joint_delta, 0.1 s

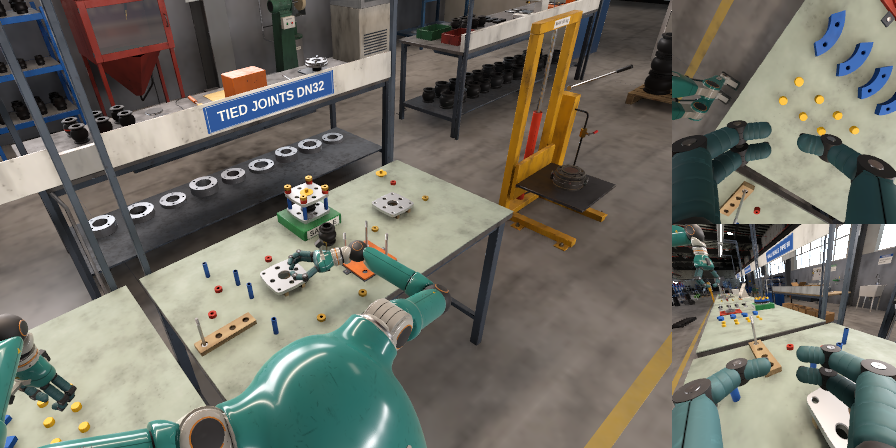R joints 21 62 4 103 134 -51 22, 507 -263 157, 46 88 -12, 89 -46 0, 24, tips 0 -22 130, 12 20 130, -12 19 130. L joints 144 102 -115 100 -69 95 58, 423 438 228, 0 0 -100, 81 59 0, 24, tips 0 22 129, 12 -20 130, -12 -20 131. Torso joints 441. Base. Camera -482 305 1111, 65 -51 -57, -64 -77 -5

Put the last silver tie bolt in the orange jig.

R588464410498466503516499t500500500i500500500m500500500 L500501500500500500500501t500500500i500500500m500500500 B500500500
